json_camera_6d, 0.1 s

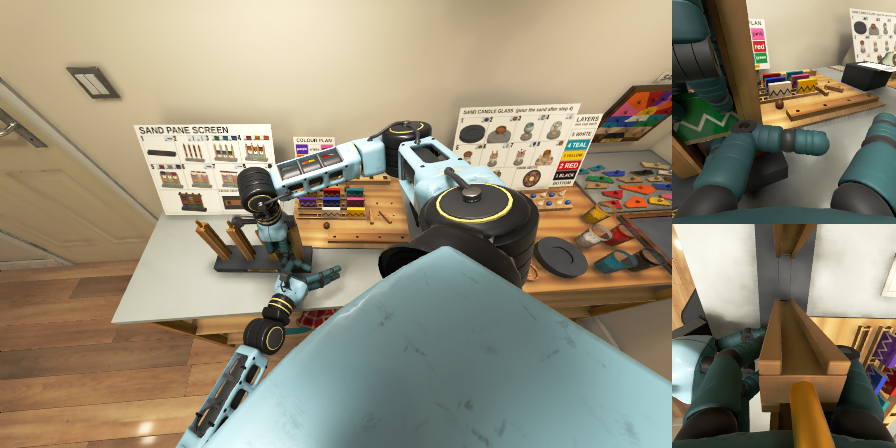R -148 52 616, 1 53 85, -4 -85 53, 7, tips 19 -10 131, 19 13 130, -19 11 131, -19 -12 131. L -79 97 635, 35 -66 66, 94 30 -20, 54, tips 19 92 115, 19 22 85, -19 -73 128, -19 92 115. Base. Head -49 55. Camera 660, 0 -57 -82
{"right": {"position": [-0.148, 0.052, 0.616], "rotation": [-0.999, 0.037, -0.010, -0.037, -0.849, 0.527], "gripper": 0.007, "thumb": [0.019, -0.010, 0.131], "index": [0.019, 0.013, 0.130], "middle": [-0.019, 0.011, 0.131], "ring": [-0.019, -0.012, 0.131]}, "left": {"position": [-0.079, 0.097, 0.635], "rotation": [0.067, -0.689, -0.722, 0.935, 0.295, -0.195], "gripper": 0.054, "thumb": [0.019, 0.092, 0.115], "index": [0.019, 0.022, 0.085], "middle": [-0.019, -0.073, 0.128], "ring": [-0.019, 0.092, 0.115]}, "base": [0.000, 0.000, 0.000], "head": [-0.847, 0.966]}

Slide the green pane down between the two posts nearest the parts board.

{"right": {"position": [-0.148, 0.052, 0.616], "rotation": [-0.999, 0.036, -0.012, -0.036, -0.850, 0.526], "gripper": 0.000, "thumb": [0.019, -0.009, 0.130], "index": [0.019, 0.011, 0.129], "middle": [-0.019, 0.009, 0.130], "ring": [-0.019, -0.010, 0.130]}, "left": {"position": [-0.079, 0.097, 0.635], "rotation": [0.067, -0.688, -0.722, 0.935, 0.295, -0.195], "gripper": 0.055, "thumb": [0.019, 0.092, 0.116], "index": [0.019, 0.022, 0.085], "middle": [-0.019, -0.073, 0.128], "ring": [-0.019, 0.092, 0.115]}, "base": [0.000, 0.000, 0.000], "head": [-0.847, 0.966]}
